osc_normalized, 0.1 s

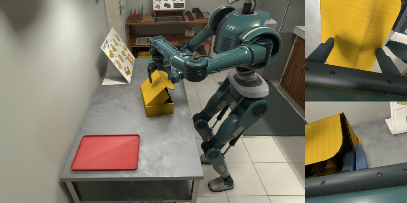R 463 -57 898, 98 8 -15, 8 -100 -5, 3. L 458 46 959, -5 -1 -100, -99 -11 5, 93. Base. Camera 551 1046 1533, -4 -81 -58, -100 7 -4

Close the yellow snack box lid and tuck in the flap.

[0.000, 0.000, 0.000, 0.000, 0.000, 0.000, 0.71, 0.007, 0.004, -0.012, -0.003, 0.029, 0.001, -0.61, 0.000, 0.000, 0.000]
